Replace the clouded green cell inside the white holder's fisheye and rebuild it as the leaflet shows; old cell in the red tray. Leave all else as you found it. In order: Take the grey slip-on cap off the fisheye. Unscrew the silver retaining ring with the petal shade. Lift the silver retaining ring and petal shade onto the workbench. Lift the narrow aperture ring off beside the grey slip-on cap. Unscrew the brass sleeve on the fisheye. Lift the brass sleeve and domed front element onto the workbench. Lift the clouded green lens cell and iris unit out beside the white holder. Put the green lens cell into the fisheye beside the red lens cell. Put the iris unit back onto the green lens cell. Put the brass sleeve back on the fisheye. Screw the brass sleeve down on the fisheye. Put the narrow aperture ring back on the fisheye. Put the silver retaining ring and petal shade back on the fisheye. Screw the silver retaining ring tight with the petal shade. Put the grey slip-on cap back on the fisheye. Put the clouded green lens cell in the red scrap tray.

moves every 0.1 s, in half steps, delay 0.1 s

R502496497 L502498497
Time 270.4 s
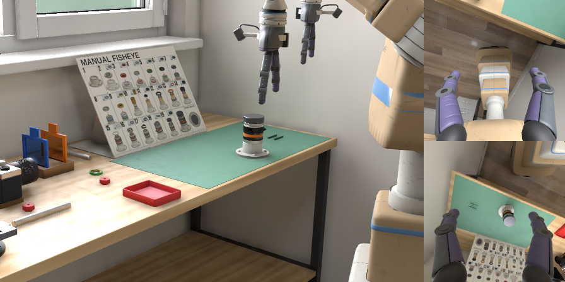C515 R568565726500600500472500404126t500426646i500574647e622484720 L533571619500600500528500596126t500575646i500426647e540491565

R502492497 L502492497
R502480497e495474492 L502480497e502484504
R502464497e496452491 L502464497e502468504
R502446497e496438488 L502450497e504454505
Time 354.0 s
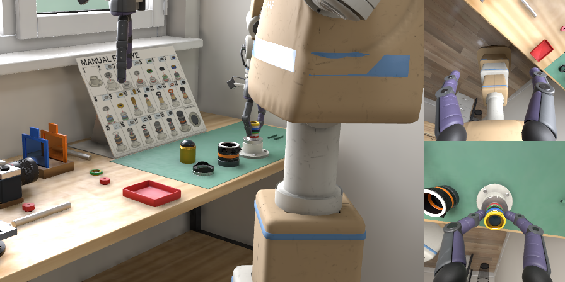C515 R531618715500600500549500587033t500476646i500526646e536495690 L463548546500600500494500600126t500575646i500426647e488468498

R502496499t500501499i500496500
Rt500504499i500496499
Rt500507498i500491498
Rt500510497i500488496
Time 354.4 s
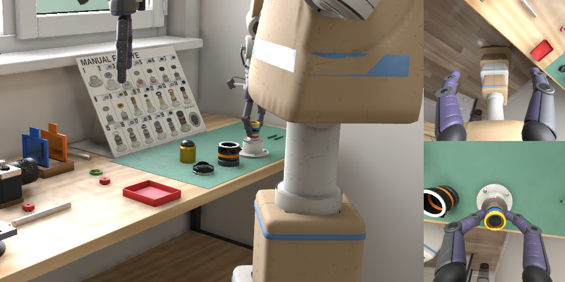C515 R531617716500600500549500587030t500477646i500524647e536495690 L463548546500600500494500600126t500575646i500426647e488468498

Ri500487496
R503492498t500510497i500486496
R503486498t500509497
R502476499
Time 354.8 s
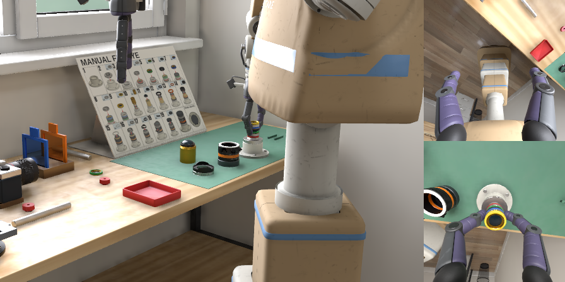C515 R531617715500600500549500587028t500479646i500523646e536495690 L463548546500600500494500600126t500575646i500426647e488468498

R502470499
R498470497
R490474497
R478482497
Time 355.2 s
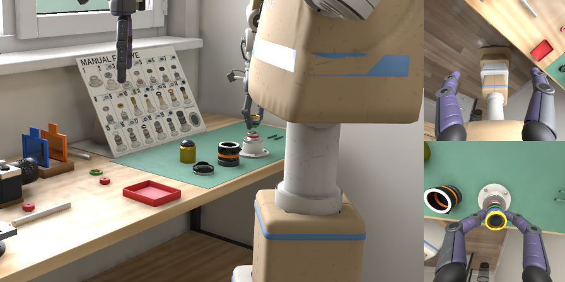C515 R531612716500600500549500587028t500479646i500523646e536490690 L463548546500600500494500600126t500575646i500426647e488468498

R468490497500502500500
R452494497
R441496495
R429498494
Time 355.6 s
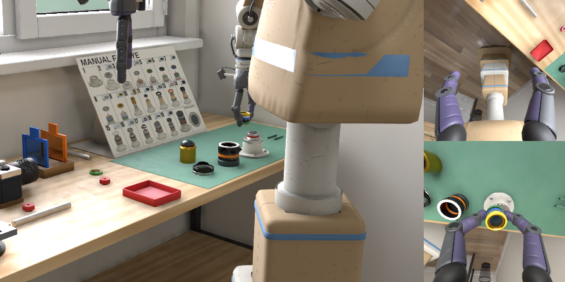C515 R522611715500600500550500587028t500479646i500524646e535489689 L463548546500600500494500600126t500575646i500426647e488468498

R425500495
R434506496
R442514497
R455526497
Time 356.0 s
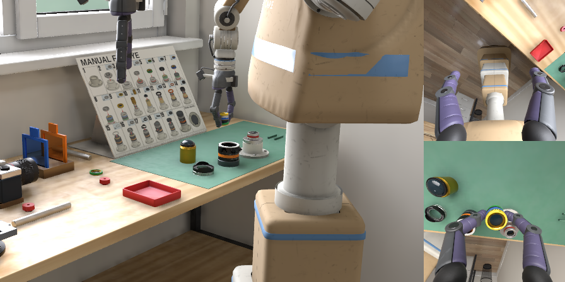C515 R508612715500600500550500587028t500479646i500524646e533495690 L463548546500600500494500600126t500575646i500426647e488468498

R466534496
R478546494
R488552497
R495550496
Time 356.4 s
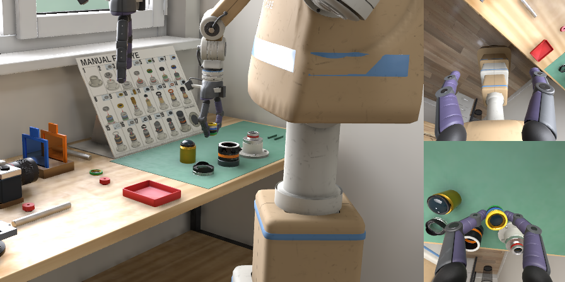C515 R501621714500600500550500587028t500479646i500524646e531507690 L463548546500600500494500600126t500575646i500426647e488468498

R500540497
R502526499
R503514498
R503504498
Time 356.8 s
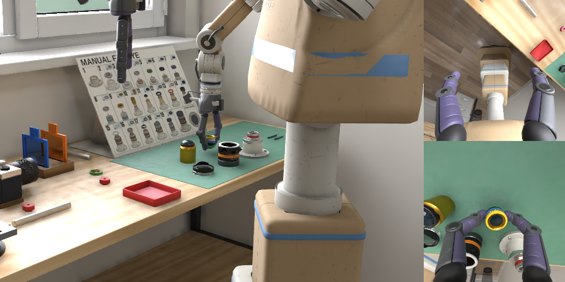C515 R500629715500600500550500587028t500479646i500524646e530517689 L463548546500600500494500600126t500575646i500426647e488468497

hold
R503496498
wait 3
R503500498
R502504496
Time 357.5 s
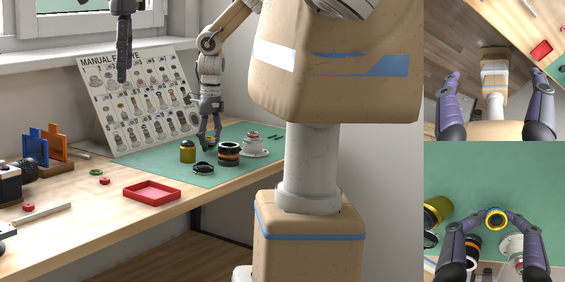C515 R500630715500600500550500587028t500479646i500524646e529519689 L463548546500600500494500600126t500575646i500426647e488468498

R502506496
R503506498t500506498i500489497
R503502498t500502499i500496499
Rt500499500i500501500
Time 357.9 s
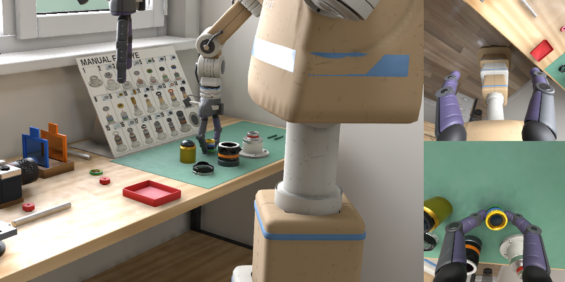C515 R500632714500600500550500587028t500479646i500524646e529521688 L463548546500600500494500600126t500575646i500426647e488468498

R502496496t500497500i500503500
Rt500496500i500505500
Rt500493500i500506500
Rt500495500i500506500
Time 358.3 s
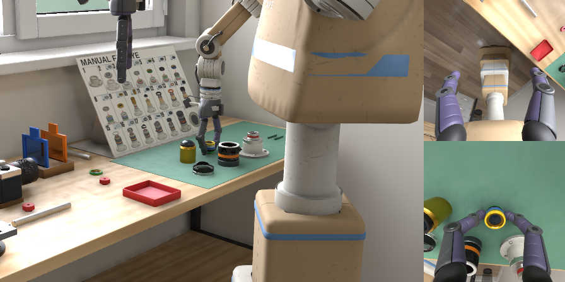C515 R500632714500600500550500587034t500475646i500526646e529521688 L463548546500600500494500600126t500575646i500426647e488468498

Ri500505500
Ri500504500
hold
Ri500501500
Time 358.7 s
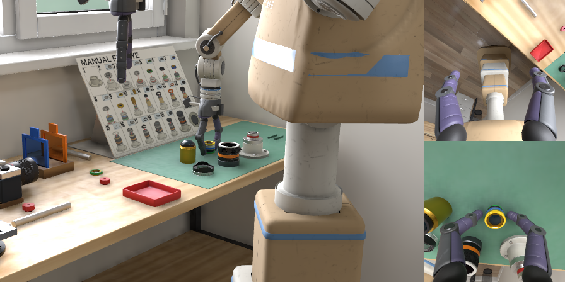C515 R500632714500600500550500587045t500470646i500532646e529521688 L463548546500600500494500600126t500575646i500426647e488468498

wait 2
R503486498i500499500
R503474498
R503454498i500497500
R503438498500498500500
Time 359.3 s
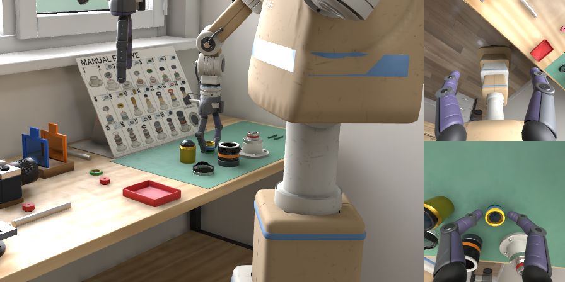C515 R500629714500600500550500587045t500470646i500532646e529519689 L463548546500600500494500600126t500575646i500426647e488468498

R503428498
R505430496
R505446496i500499500
R503464498
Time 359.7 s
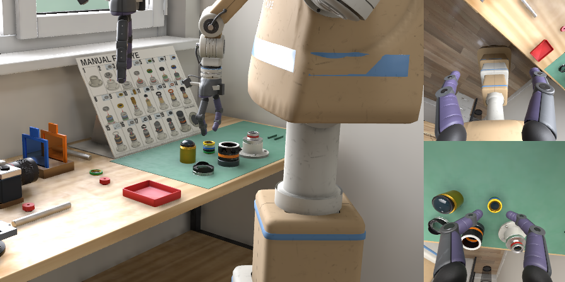C515 R500616714500600501549499587043t500470646i500530646e531505690 L463548546500600500494500600126t500575646i500426647e488468498

R503482498
hold
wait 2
Rt500494502i500506502
Rt500480504i500521504
